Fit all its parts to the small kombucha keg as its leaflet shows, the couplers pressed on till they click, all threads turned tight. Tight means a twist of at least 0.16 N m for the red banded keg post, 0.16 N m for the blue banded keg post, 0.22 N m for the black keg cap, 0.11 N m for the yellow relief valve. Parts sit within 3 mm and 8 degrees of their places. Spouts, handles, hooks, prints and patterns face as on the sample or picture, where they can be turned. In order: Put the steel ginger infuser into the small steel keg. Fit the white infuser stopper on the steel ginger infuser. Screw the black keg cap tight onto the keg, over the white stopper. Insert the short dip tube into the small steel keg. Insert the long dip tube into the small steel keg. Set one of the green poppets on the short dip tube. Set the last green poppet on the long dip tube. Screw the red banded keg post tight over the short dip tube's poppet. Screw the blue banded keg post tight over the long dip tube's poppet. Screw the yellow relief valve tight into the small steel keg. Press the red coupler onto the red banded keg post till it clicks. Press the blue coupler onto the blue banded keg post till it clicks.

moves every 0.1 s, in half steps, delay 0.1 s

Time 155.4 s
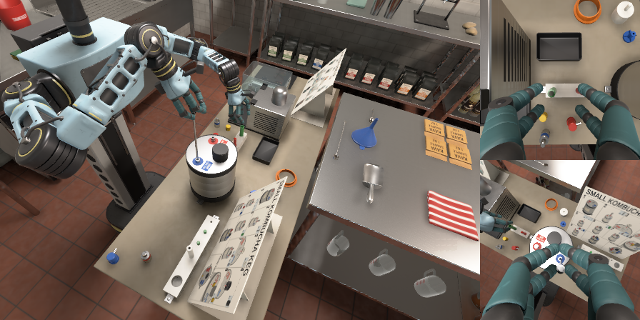C551 R476615388547588502505500400000t518493630i519506630m481514631r481488631e409600331 L514682461531594485457500410050t519533631i519468631m481468631r481532631e457645533

hold
hold
R496502502
hold
R495504503
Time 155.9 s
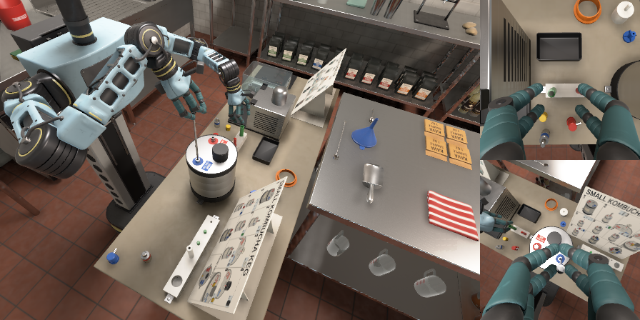C551 R476615388547588502505500400000t518493630i519506630m481514631r481488631e409600331 L514682461531594485457500410050t519533631i519468631m481468631r481532631e457645533

R496504502
R496504502
R497504503
R495506504
R496506502
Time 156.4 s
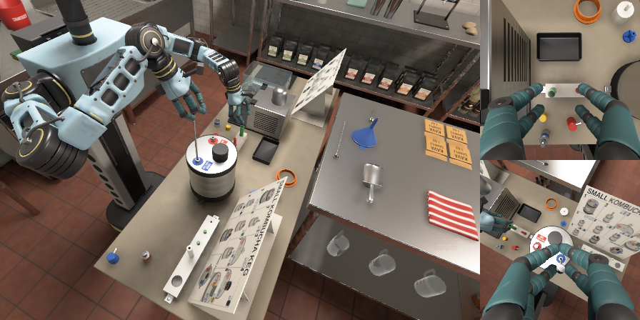C551 R476616388547588502505500400000t518493630i519506630m481514631r481488631e409601331 L514682461531594485457500410050t519533631i519468631m481468631r481532631e457645533

R496506500
R497504499
hold
hold
R496500500
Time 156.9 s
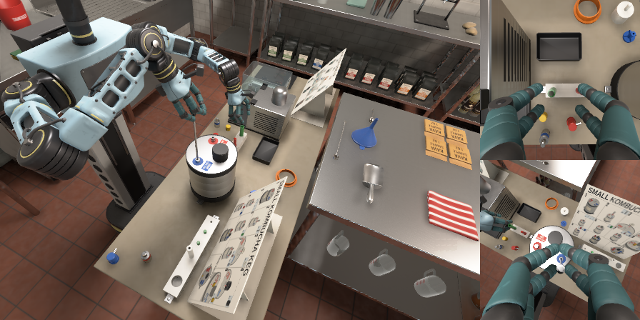C551 R476618389547588502505500400000t518493630i519506630m481514631r481488631e409601331 L514682461531594485457500410050t519533631i519468631m481468631r481532631e457645533

hold
hold
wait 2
R497506497
R497516497
R497534497
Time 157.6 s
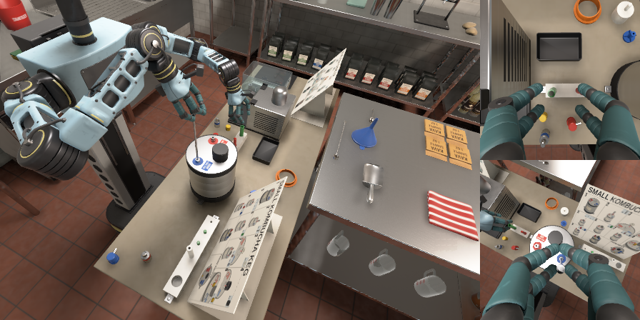C551 R476618389547588502505500400000t518493630i519506630m481514631r481488631e409601331 L514682461531594485457500410050t519533631i519468631m481468631r481532631e457645533

R497552495
R497568495
R496580495
R497588497
R497596497
